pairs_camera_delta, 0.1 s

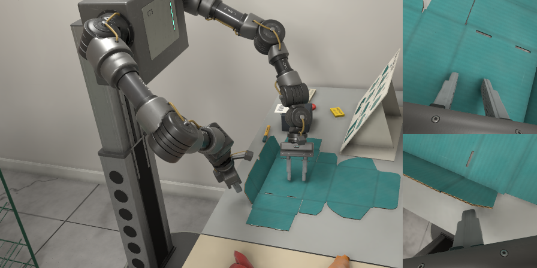R 122 182 1644, 38 67 64, 26 59 -77, 0. L 331 150 1707, -1 100 4, -96 -2 27, 39. Base. Camera 1031, -12 -86 -49

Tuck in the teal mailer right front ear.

R: position x=+24 y=+5 z=-20 rotation rx=-1.4 ry=+0.0 rz=+0.7 | L: position x=-1 y=+10 z=+6 rotation rx=+0.4 ry=-0.1 rz=+0.2 grip=+1 | base forward=+0 left=+0 turn_left=+0.0
